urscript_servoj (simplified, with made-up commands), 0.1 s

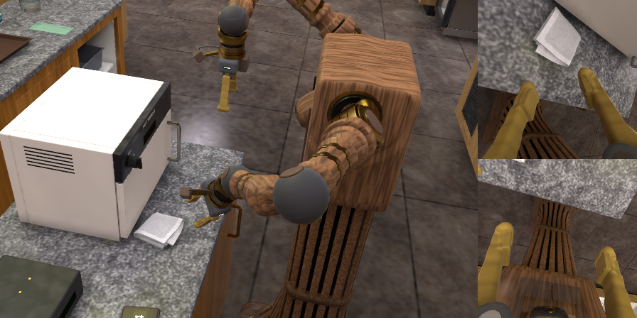R joints 127 7 77 99 125 78 -96, 362 43 373, 0 0 -100, 0 -100 0, 100. L joints 134 72 14 139 35 32 -49, 380 269 160, 50 -31 -81, 50 -66 56, 51. Torso joints 575. Camera 158 1184 1007, 11 -80 -58, -98 -19 8
right: servoj([2.2111, 0.1198, 1.3464, 1.7288, 2.1733, 1.3689, -1.6680])
right: rq_move(0)
left: servoj([2.3327, 1.2638, 0.2486, 2.4197, 0.6094, 0.5582, -0.8588])
left: rq_move(126)
set_torso([0.575])

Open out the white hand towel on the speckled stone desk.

right: servoj([2.2103, 0.1189, 1.3455, 1.7282, 2.1732, 1.3690, -1.6683])
left: servoj([1.9405, 1.2685, 0.5034, 2.4049, 0.2024, 0.6398, -0.4611])
left: rq_move(146)
